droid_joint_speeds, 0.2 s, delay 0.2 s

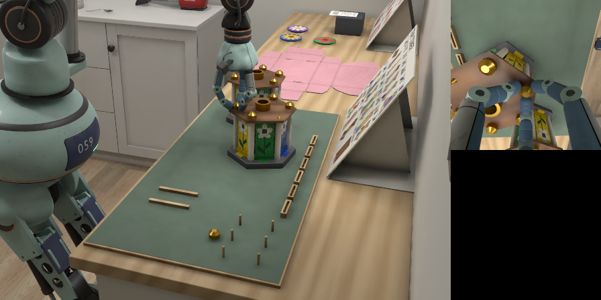R joints -13 22 113 -2 39 -133, 426 97 146, 0 0 -100, -85 53 0, 17, tips 0 -16 146, 15 8 146, -14 8 146. Torso joints 286. Base. Camera 767 -1017 634, -28 84 -46, 95 32 0

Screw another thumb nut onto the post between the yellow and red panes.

[0.00, 0.00, 0.00, -0.01, -0.01, 2.26, 0.99, 0.000, 0.000, 0.000, 0.000, 0.000, 0.000, 0.000, 0.000, 0.000, 0.000, 0.000, 0.000, 0.00]
